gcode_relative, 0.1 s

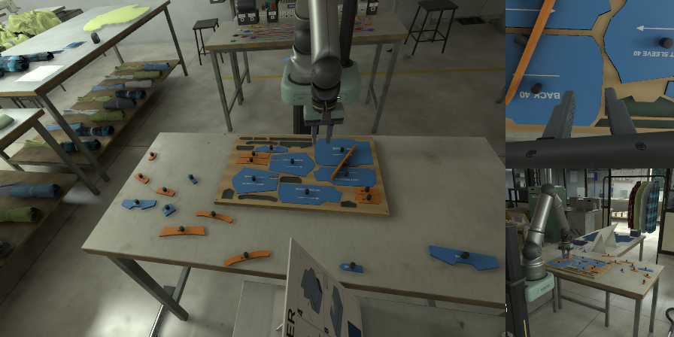R 441 58 74, 1 0 -100, 12 -99 0, 33. Base. Camera 1103 19 616, -68 -21 -71, -18 98 -12

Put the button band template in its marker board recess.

G91 G1 X10.3 Y17.1 Z0.5 A0.0 B0.0 C-5.9 S33.0
